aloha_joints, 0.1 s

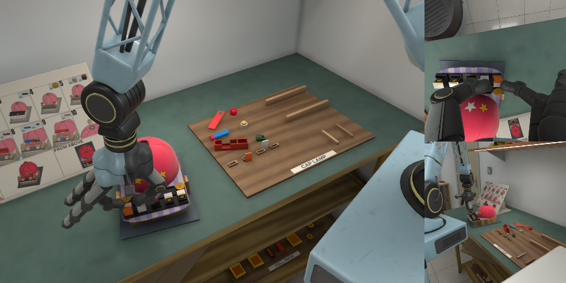R joints -25 32 4 120 3 21 -34, 561 297 90, 7 10 -99, 49 86 12, 18, tips 0 -21 156, 30 125 157, 0 20 160, -30 123 158. Torso joints 553. Camera 77 481 656, 56 -52 -64, -71 -70 -6
[-0.442, 0.560, 0.078, 2.102, 0.047, 0.371, -0.589, 0.12, 0.000, -0.021, 0.156, 0.030, 0.125, 0.157, 0.000, 0.020, 0.160, -0.030, 0.123, 0.158, 0.553]

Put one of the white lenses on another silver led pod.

[-0.439, 0.566, 0.081, 2.104, 0.049, 0.363, -0.592, 0.13, 0.000, -0.023, 0.158, 0.030, 0.124, 0.157, 0.000, 0.020, 0.160, -0.030, 0.125, 0.157, 0.553]
